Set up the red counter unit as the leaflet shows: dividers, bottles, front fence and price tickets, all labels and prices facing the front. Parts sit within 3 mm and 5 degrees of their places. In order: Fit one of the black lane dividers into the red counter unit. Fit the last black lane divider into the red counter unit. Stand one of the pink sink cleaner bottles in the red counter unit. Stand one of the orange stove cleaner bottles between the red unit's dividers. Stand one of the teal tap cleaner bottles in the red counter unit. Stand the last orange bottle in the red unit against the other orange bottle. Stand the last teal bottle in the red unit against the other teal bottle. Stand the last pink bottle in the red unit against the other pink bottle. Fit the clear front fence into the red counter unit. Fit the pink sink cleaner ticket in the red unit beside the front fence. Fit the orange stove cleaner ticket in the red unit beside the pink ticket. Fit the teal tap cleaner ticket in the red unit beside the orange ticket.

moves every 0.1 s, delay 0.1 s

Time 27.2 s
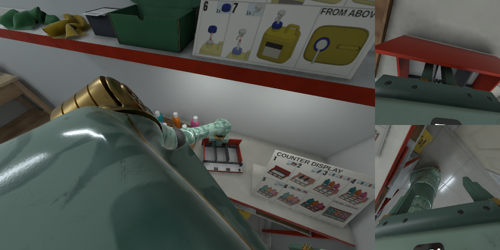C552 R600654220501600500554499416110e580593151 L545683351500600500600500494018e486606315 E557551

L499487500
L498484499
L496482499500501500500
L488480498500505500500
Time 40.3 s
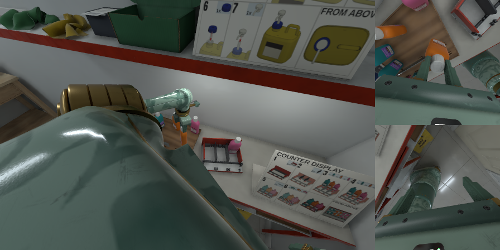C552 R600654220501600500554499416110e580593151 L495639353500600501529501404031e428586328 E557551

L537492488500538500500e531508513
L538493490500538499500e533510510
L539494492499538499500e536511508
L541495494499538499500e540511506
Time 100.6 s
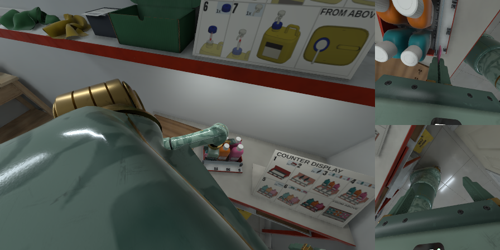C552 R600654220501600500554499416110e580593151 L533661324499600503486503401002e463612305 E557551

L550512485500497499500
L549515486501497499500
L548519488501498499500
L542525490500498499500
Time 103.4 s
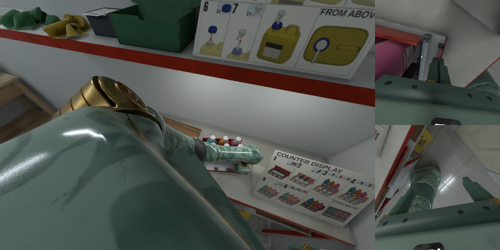C552 R600654220501600500554499416110e580593151 L571686316499600505494505400002e506603302 E557551

L500500500
hold
hold
hold
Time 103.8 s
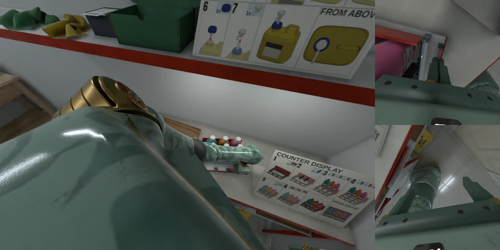C552 R600654220501600500554499416110e580593151 L570686315499600505494505400002e505603301 E557551

L500500500500500500510
hold
hold
hold
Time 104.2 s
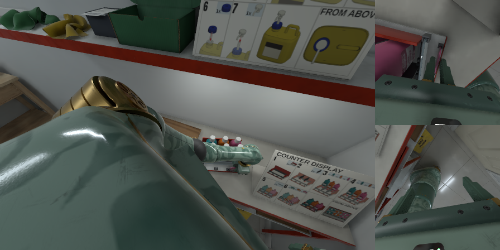C552 R600654220501600500554499416110e580593151 L570686315499600505494505400012e505603301 E557551

hold
L499495500
L499489500
L497487499
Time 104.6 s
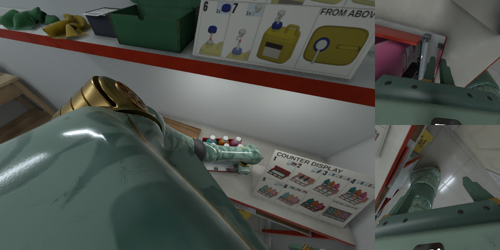C552 R600654220501600500554499416110e580593151 L570685315499600505494505400012e505603301 E557551

L493487498
L483484496500501500500
L471480494
L461476496499502500500
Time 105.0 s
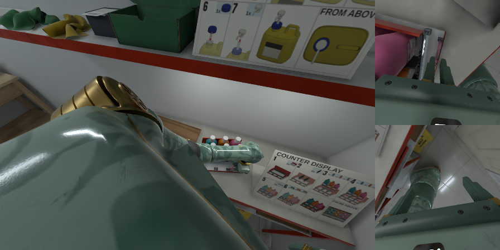C552 R600654220501600500554499416110e580593151 L567679314499600505494505400012e497607301 E557551

L454475500499504500500
L451477505500504501500
L451480510499504501514
L451483515499504501500
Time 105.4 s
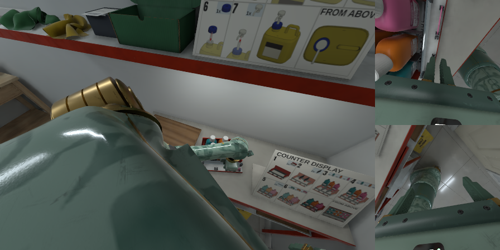C552 R600654220501600500554499416110e580593151 L548668314500600505489505401012e477613300 E557551

L450485518499505501500
L450488520499505501500
L450491522499505501500
L449494522499505501500
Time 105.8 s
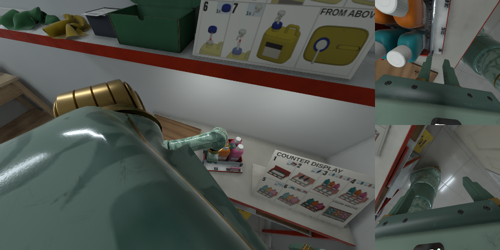C552 R600654220501600500554499416110e580593151 L527661321500600503482503402026e456611304 E557551

L449497522499505501500
L450500521500505501500
L449502520500505501500
L449504519499504500500
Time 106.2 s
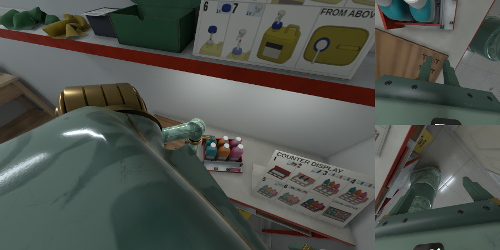C552 R600654220501600500554499416110e580593151 L505660330500600503474502403026e435602310 E557551

L449507518499504500500e462473498
L449510517500505501500e467476493
L449513515500504501500e471477491
L450516513500504500500e476480490
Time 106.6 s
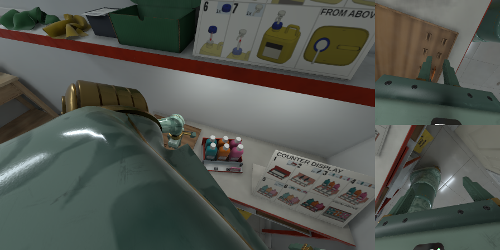C552 R600654220501600500554499416110e580593151 L483663338500600501467501406026e418590310 E557551

L451520513500504500500e481485489
L456525511
L464530508500502501500
L476528505
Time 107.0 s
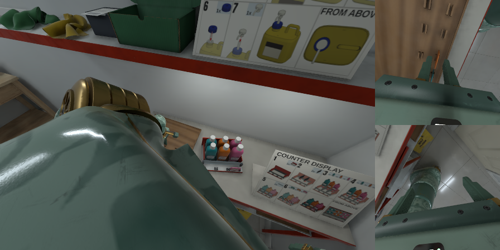C552 R600654220501600500554499416110e580593151 L460673345500600501462500407026e410584305 E557551

L489521502
L497512500
hold
L500500500
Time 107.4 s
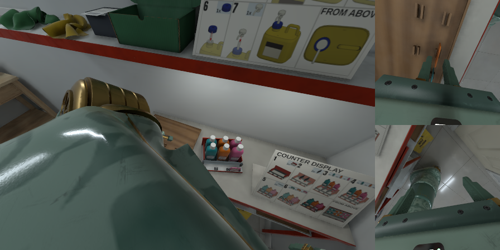C552 R600654220501600500554499416110e580593151 L455681346499600501461500408026e411586304 E557551

hold
hold
L500503500
L499509500500500499500
L499513499
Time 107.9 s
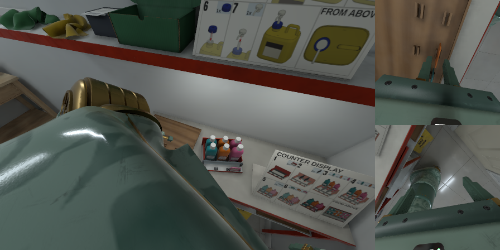C552 R600654220501600500554499416110e580593151 L455682346499600501461500408026e412586304 E557551

L500514499
L501510500
L500504500
hold
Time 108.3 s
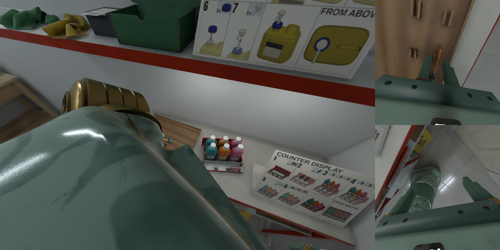C552 R600654220501600500554499416110e580593151 L455687346500600501461501408026e414589304 E557551

L500500500500500500474
L500500500
hold
hold
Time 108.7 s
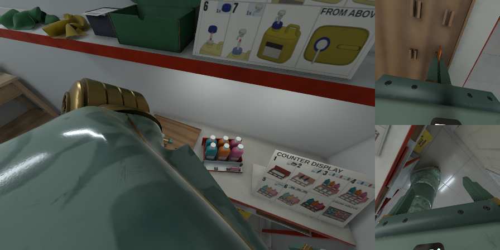C552 R600654220501600500554499416110e580593151 L455688346500600501461501408002e414589304 E557551

hold
L500496500
L500490500e496496498
L502486500
L506485500
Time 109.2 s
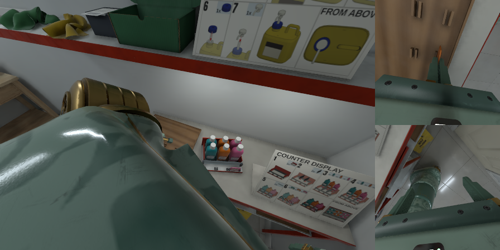C552 R600654220501600500554499416110e580593151 L455686346500600501461501408002e413588303 E557551

L515482499
L526477497
L535474496
L540473494
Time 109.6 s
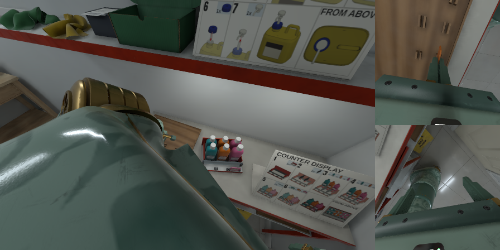C552 R600654220501600500554499416110e580593151 L462677345500600501461501408002e412586305 E557551

L543474492e514509511
L545477489e518513510
L546480487499499500500e523516510
L547483485500497500500e527519508
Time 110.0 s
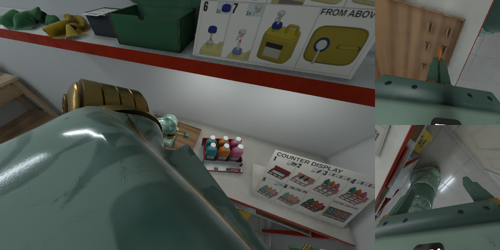C552 R600654220501600500554499416110e580593151 L480666341500600501461501408002e418590310 E557551

L547488483500494499500e531522503
L547491481501493499500e535524499
L548494480501492500500e540525495
L548497479501491500500e543524491
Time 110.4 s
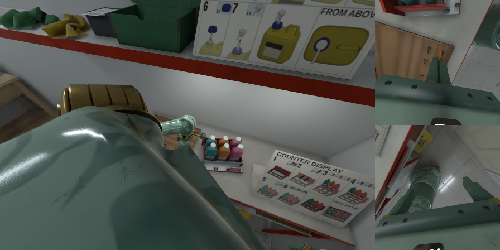C552 R600654220501600500554499416110e580593151 L500661334500600502469502405002e432599312 E557551

L548501479501491499500e544522488
L547504480501491499500
L547507480501491499500
L547510481501491499500
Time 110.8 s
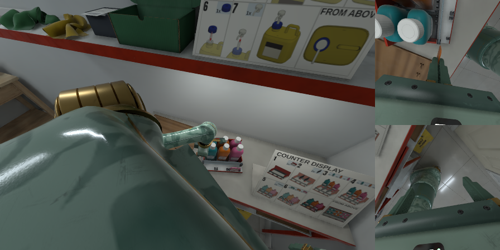C552 R600654220501600500554499416110e580593151 L521661325500600503482503402002e451609307 E557551

L546515483501493500500
L545520485501495500500
L540524488501497499500
L532528491
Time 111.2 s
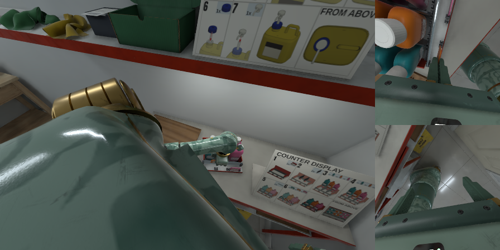C552 R600654220501600500554499416110e580593151 L542668318499600505493505400002e472613302 E557551

L520527495
L509520498
L501512499
L499505500
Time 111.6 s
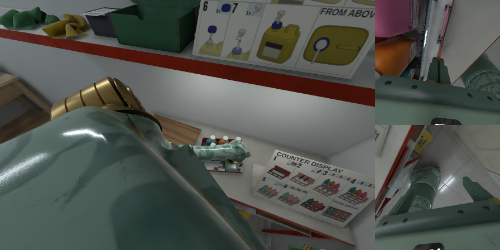C552 R600654220501600500554499416110e580593151 L552679315499600505494505400002e482611302 E557551

hold
hold
hold
L499501501499500500500
L499503502
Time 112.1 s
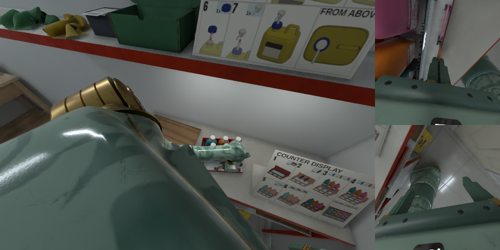C552 R600654220501600500554499416110e580593151 L552680315500600505494505400002e482611302 E557551

L499504502
L500504501
L500505501
L500506500
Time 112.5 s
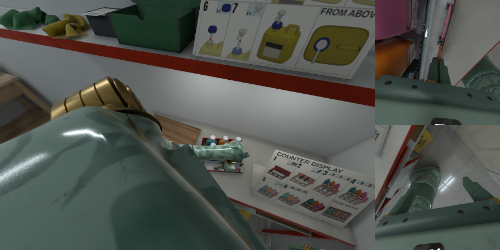C552 R600654220501600500554499416110e580593151 L552682316500600504494504400002e482611302 E557551

L500505500
L499505500
L499505500
L500505500
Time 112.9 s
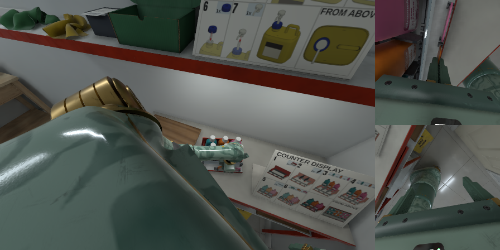C552 R600654220501600500554499416110e580593151 L552684316500600504494504400002e483611302 E557551

L500506500
L500505500
hold
L499500500
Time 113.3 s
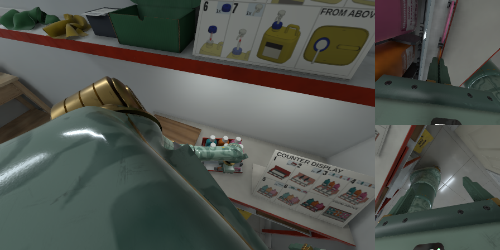C552 R600654220501600500554499416110e580593151 L552686316500600504494504400002e484611303 E557551

hold
hold
hold
hold
L500500500
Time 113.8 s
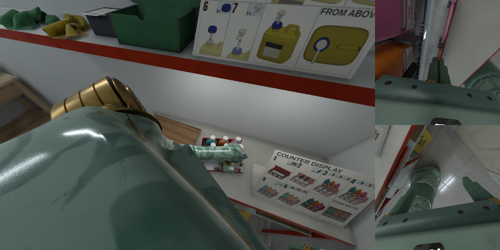C552 R600654220501600500554499416110e580593151 L552686316500600504494504400002e484611303 E557551

L500500500500500500510
hold
hold
hold
L500495500
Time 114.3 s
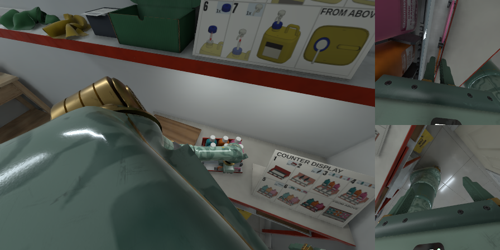C552 R600654220501600500554499416110e580593151 L552686316500600504494504400012e484611303 E557551

L499489500
L497481500
L494472499500501500500
L485466499499502500500
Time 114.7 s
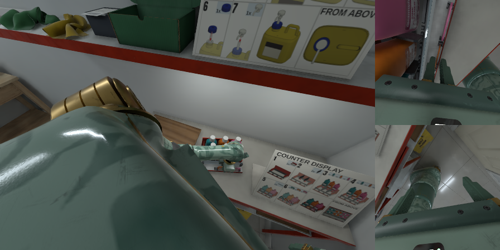C552 R600654220501600500554499416110e580593151 L551681316500600504494504400012e482611302 E557551

L473463500499502500500
L462465503500502500500
L455471508500503501500
L452477514499504501500
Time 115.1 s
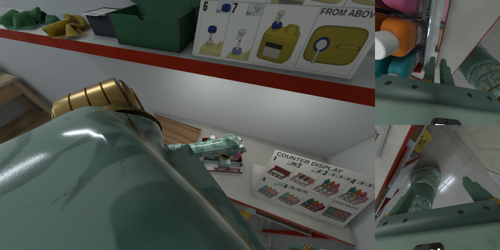C552 R600654220501600500554499416110e580593151 L538664317501600504490504401012e465613301 E557551

L451483520499504501500
L450488525500504501514
L451492527500504501500
L451495528499504501500
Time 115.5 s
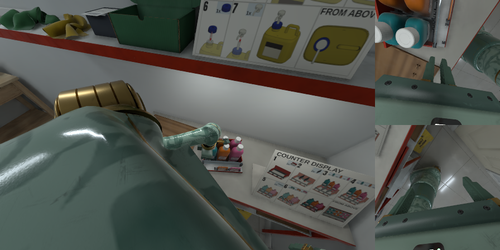C552 R600654220501600500554500416110e580593151 L520658324501600503485503401026e449609306 E557551

L451497529499505501500e458477512
L451500528500505501500e460476506
L451502526500504500500e462475503
L450504525499504500500e465475499
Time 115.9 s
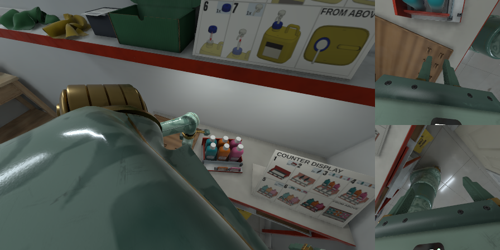C552 R600654220501600500554499416110e580593151 L499656336500600502478502403026e430599311 E557551

L449506523500504501500e469477494
L449508520500504501500e472479490
L448510517500505501500e475482488
L448512514500505500500e479485485
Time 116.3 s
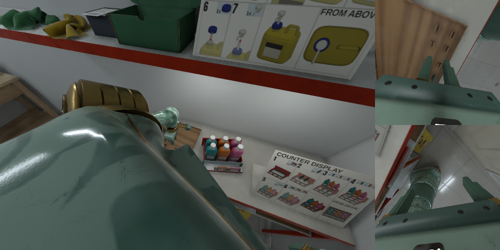C552 R600654220501600500554499416110e580593151 L477659347500600501472501404026e416589308 E557551

L448515511500504500500
L448517509500503501500
L449520508500503501500
L454525505500503500500
